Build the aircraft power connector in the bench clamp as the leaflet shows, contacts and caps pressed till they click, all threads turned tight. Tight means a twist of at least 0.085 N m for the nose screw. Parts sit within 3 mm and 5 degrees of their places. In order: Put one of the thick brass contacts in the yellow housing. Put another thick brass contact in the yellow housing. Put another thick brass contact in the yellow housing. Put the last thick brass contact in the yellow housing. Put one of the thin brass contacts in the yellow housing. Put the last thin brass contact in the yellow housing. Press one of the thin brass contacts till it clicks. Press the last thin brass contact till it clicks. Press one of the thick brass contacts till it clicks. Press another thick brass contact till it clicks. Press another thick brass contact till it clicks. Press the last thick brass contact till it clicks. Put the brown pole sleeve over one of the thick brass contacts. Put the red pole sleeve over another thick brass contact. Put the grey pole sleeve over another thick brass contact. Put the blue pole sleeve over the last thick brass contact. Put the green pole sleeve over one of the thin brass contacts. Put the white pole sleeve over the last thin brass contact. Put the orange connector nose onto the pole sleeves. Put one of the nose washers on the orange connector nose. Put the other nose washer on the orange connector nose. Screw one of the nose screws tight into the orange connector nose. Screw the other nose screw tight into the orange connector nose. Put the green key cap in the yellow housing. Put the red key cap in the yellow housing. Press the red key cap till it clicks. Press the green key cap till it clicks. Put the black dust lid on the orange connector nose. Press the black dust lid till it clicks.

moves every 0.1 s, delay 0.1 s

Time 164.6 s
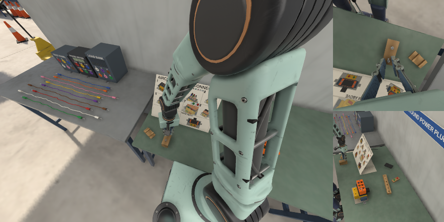C554 R503657323500600500402500480017e521510284

hold
hold
R499498500
R499492500
R500484500
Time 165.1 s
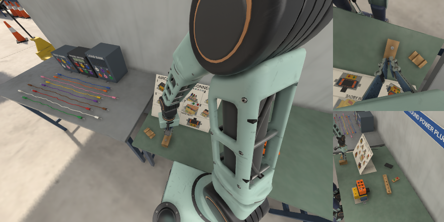C554 R503657323500600500402500480008e521510284

R500476500
R503472499
R516473497
R531478495
R543483493
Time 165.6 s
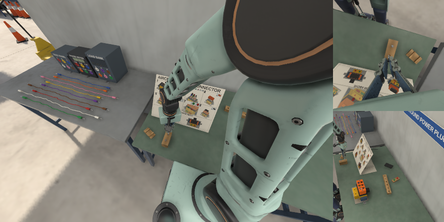C554 R506645323500600500402500480008e528505274

R549487492
R550489492
R551490492
R551490491
R551490491
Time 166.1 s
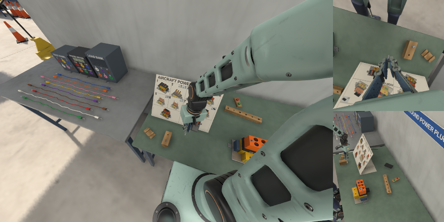C554 R531637319499600500402499480008e539500261

R551489492
R551489492
R551490492500500499500
R552490493
R552489493
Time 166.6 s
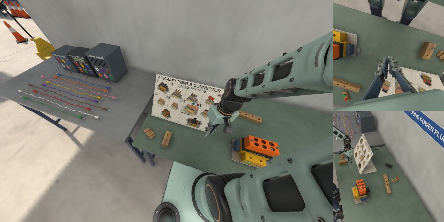C554 R559631314499600500402499480008e545499253

R552489493
R552489493
R551490492
R552490492
R553489493
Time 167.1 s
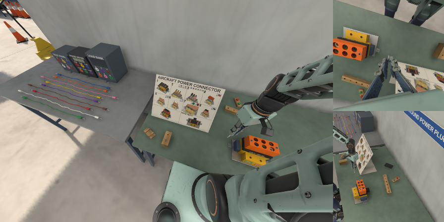C554 R587625310499600500402499480008e548500254

R551490493
R546492493
R533499495
R520506497
R509506499
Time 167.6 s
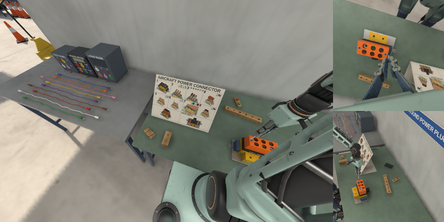C554 R611621306500600500402499480008e553501264

hold
hold
hold
hold
hold
hold
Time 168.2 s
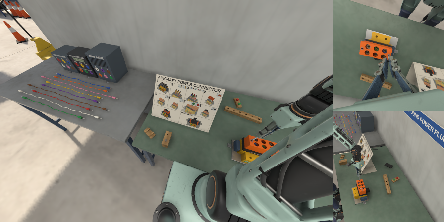C554 R614623306501600500402500480008e554502266

R499503501501500499500
R498504501501500498500
R499503500500500498500
hold
R500504500
R500507500
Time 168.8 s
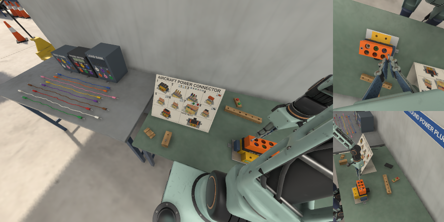C554 R613624306503600500402503480008e553502266

hold
hold
R500500500
hold
R500501500e498501504
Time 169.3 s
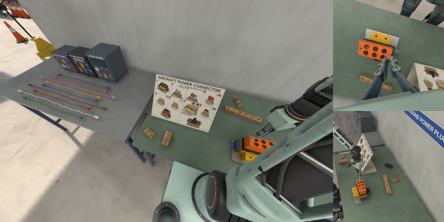C554 R613626306503600500402503480008e554502267

R500507500
R500515500
R500518500
R500519500
R500517500
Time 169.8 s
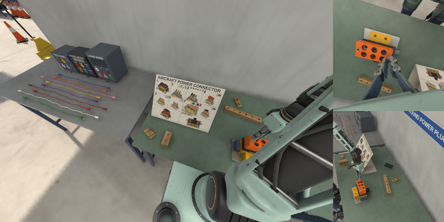C554 R613632306503600500402503480008e555504271

R500515500
R500509500
hold
hold
R501500501501522500500
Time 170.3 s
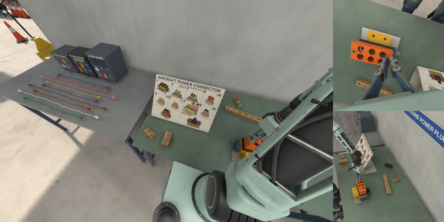C554 R613637306503600500402502480008e557505276

R501500501501545500500
R501500501501554500500
R501500501501554500500e491503512
R501500501501554500500
R501500501501555500500
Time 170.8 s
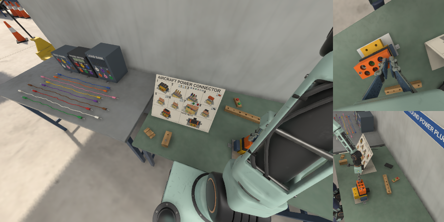C554 R613637306502600500419502558008e554506280

R500500501501554500500
R500500501502554499500
R500500501502554499500e487506516
R500500501501554500500
R500500502501554500500
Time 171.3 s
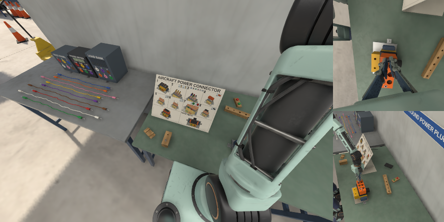C554 R613638306503600500506500600008e549509287

R500499502501554500500
R501499502502554500500
R501499502502554500500e485515523
R501499502502554500500
R501499503501554499500
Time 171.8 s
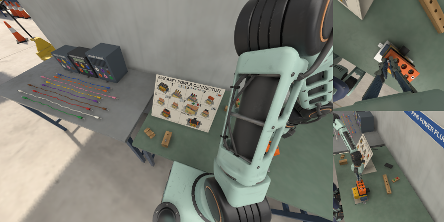C554 R613638306502600500587498548008e542515298

R501499503501554499500
R501499503502555499500
R501499503502555500500e487523523
R502499503502554500500
R502499503501554500500
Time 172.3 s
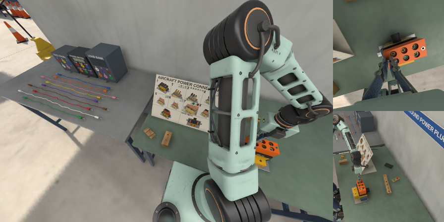C554 R613638306502600500588498452008e534526310

R502499503501555499500
R502499503502555499500
R502499503502551499500e494523516
R502499503502532500500
hold
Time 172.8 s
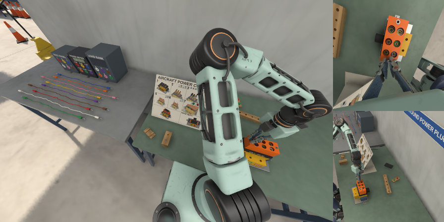C554 R613638306502600499512499401008e530539320

hold
R503499503501500499500
R503499503501500499510
R503499503501500499509
hold
hold
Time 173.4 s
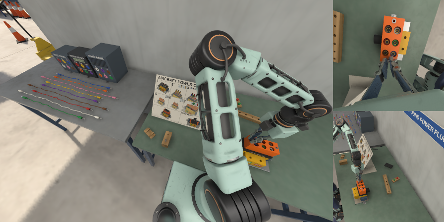C554 R613638306502600500507500400014e530540321

R502500499500496500500
R501500499500477500500
R499500500499457499500
R499500500499449499500e504479484
R500500499499446500500
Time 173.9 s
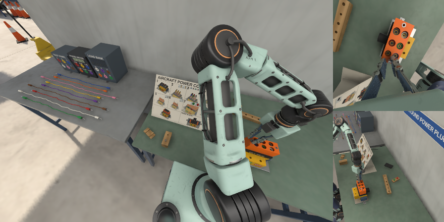C554 R613638306503600500539499408017e530536318

R500500499498446500500
R500499500499447499500
R499499500499446499500
R500500499499446500500e511480480
R500500500498447500500
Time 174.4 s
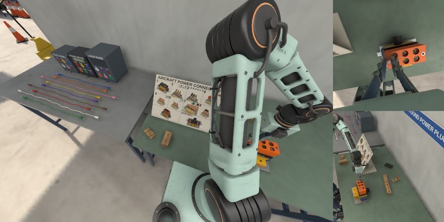C554 R613637306503600500599497483017e536523307

R500500500499446500500
R499500500499446500500
R500500499499446500500
R500500500499447500500
R500500500499447500500
